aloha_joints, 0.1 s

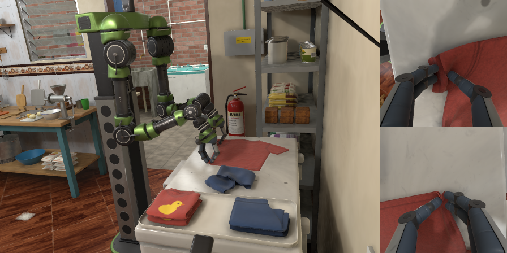R joints -11 -11 122 -17 -74 -154, 445 -181 18, 1 0 -100, -96 27 -1, 5, tips 0 -12 146, 12 10 147, -12 10 147. L joints -32 -7 118 -21 -77 -149, 427 49 18, 0 0 -100, 100 1 0, 18, tips 0 16 146, 12 -18 147, -12 -19 146. Torso joints 637. Base. Camera 808 -1410 598, -32 90 -30, 95 31 -9
[-0.559, -0.123, 2.064, -0.365, -1.339, -2.596, 0.14, 0.000, 0.016, 0.146, 0.012, -0.018, 0.147, -0.012, -0.019, 0.146, -0.196, -0.186, 2.122, -0.305, -1.297, -2.688, 0.04, 0.000, -0.012, 0.146, 0.012, 0.010, 0.147, -0.012, 0.010, 0.147, 0.637, 0.000, 0.000, 0.000]

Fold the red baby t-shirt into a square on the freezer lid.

[-0.551, -0.114, 2.048, -0.361, -1.334, -2.603, 0.07, 0.000, 0.010, 0.146, 0.012, -0.014, 0.146, -0.012, -0.014, 0.146, -0.189, -0.177, 2.106, -0.299, -1.297, -2.693, 0.00, 0.000, -0.007, 0.146, 0.012, 0.004, 0.147, -0.012, 0.004, 0.147, 0.637, 0.000, 0.000, 0.000]
